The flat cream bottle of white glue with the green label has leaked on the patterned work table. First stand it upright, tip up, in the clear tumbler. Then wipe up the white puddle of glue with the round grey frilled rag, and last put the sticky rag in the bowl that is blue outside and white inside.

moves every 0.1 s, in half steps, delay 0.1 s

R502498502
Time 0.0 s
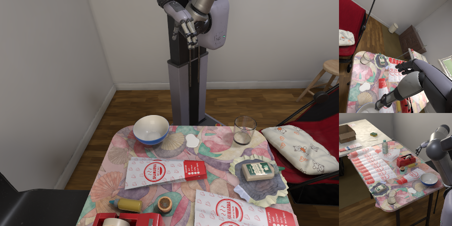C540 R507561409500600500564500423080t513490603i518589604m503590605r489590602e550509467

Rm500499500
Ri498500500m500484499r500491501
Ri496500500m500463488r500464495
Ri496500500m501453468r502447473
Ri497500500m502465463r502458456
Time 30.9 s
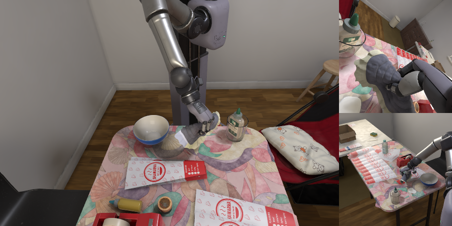C540 R521625371500600500563499422001t513526604i518539605m503539605r489538602e483528435

R480504541502496502500e523474511
R475506558500494502500e527468516
R472508568e527466518
R474506562500496500500e523472515
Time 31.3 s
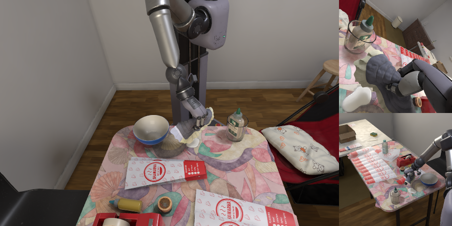C540 R516626380500600501565500424001t513526604i518539605m503539605r489538602e486524437

R481504547e519480511
R490502529500498500500e512490505
Re506496502
hold
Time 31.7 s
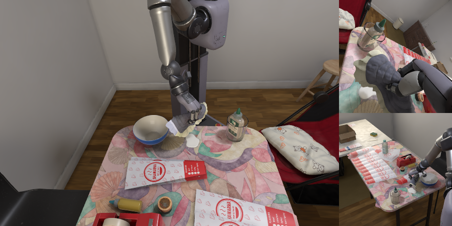C540 R513627387500600500566500425001t513526604i518539605m503539605r489538602e489520440

hold
hold
hold
hold
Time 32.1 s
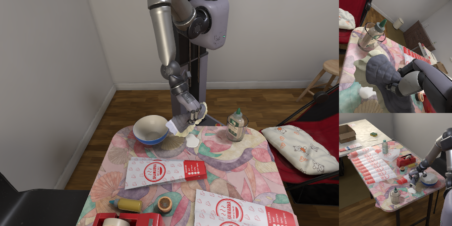C540 R513627387500600500566500425001t513526604i518539605m503539605r489538602e490519440

R502500500
hold
hold
R502500502
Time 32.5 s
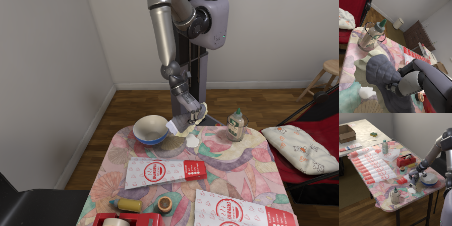C540 R513627387500600500566500425001t513526604i518539605m503539605r489538602e490520440

hold
hold
hold
R502512502500492500500e515506481
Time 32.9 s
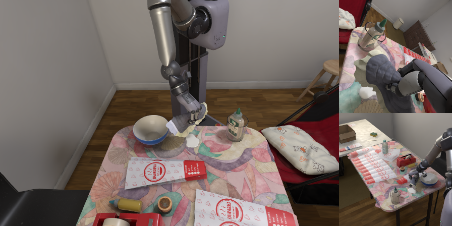C540 R513627387500600500566500425001t513526604i518539605m503539605r489538602e489520440

R502528502502486500500e528516464
R502548500504476498500e537532446
R502562498506470496500e528548438
R502570500506466496500e512562439
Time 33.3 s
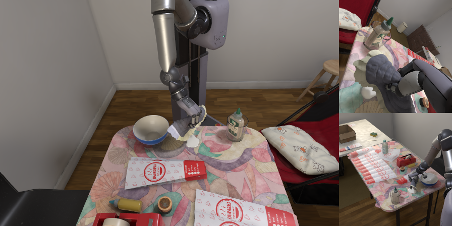C540 R513633387501600502574500432001t513526604i518539605m503539605r489538602e493522435

R500570502506466496500
R500564502504470496500e484564463
R500556502504476498500e482558471
R502546502502486498500e483546481
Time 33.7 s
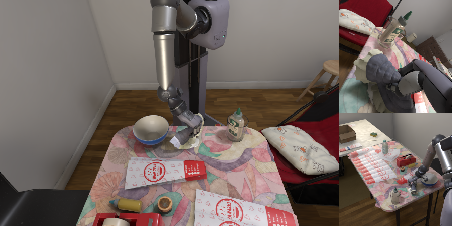C540 R513646387503600505586500448001t513526604i518540605m503539605r489538602e494533425

R504538502
R514526503500498500500
R522514507
R515506519
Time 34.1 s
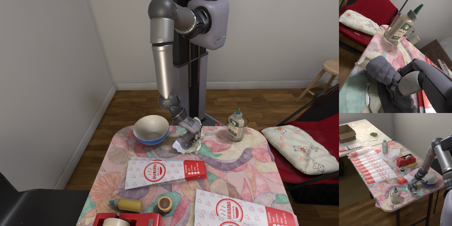C540 R515652387503600506588500452000t513526604i518540605m503539605r489538602e491541422

R498502530
R474502528
R457502515
R455502489
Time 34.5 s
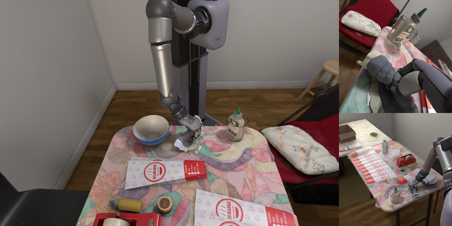C540 R514653391504600506588500452000t513526604i518540605m503539605r489538602e489540423

R464502464
R487502449
R513502443
R541502456
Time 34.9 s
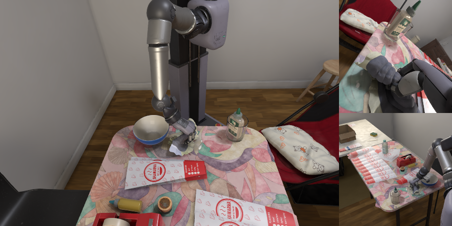C540 R509653385504600506588500452000t513526604i518540605m503538605r489538602e490542422

R559502477e527506486
R565502508e514496495
R560502537e494490506
R538502562e469488518
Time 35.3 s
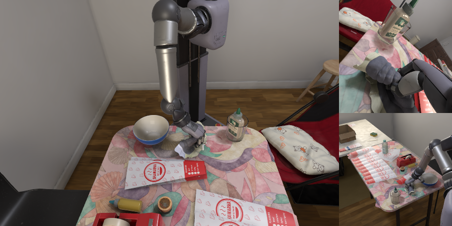C540 R518653382503600506588500452000t513526604i518540605m503538605r489538602e494543420

R508502576e455488527
R472502574e455488527
R445502559e469490522
R426502528
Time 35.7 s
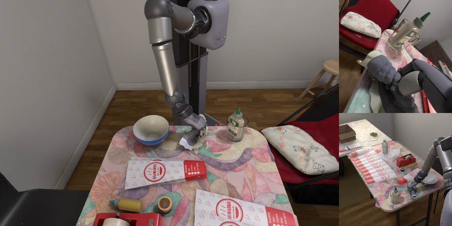C540 R518653394503600506588500452000t513526604i518540605m503538605r489538602e488540424

R420502495
R431502454
R456502424
R493502412
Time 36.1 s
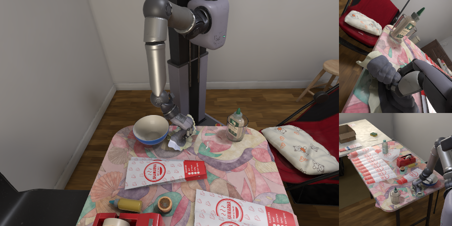C540 R506653391504600506588500452000t513526604i518540605m503538605r489538602e487540424

R527502414
R561502438e539518476
R582502469e537506482
R591502509e520492495
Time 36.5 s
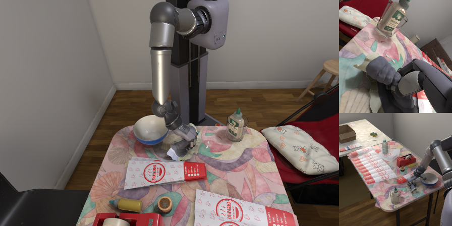C540 R511653378503600507588500452000t513526604i518540605m503538605r489538602e492545420

R583502543e494486508
R554502573e465484522
R521502589e446486531
R481502587e448486531
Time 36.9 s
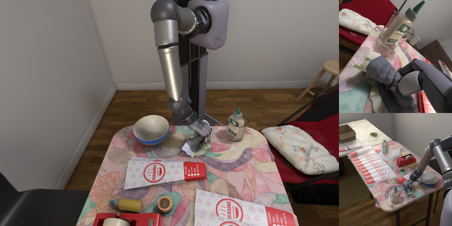C540 R523653385503600506588500452000t513526604i518540605m503538605r489538602e493542420

R448502573e465486524
R422502545
R415500517
R449494481
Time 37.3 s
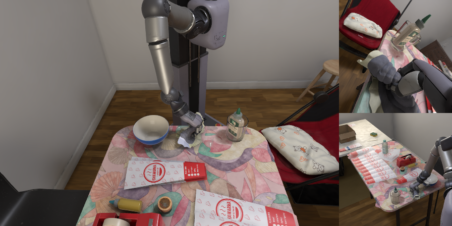C540 R514653396504600506588500452000t513526604i518540605m503538605r489538602e486540425

R492484458
R517456455
R522426467
R517398481e560426525
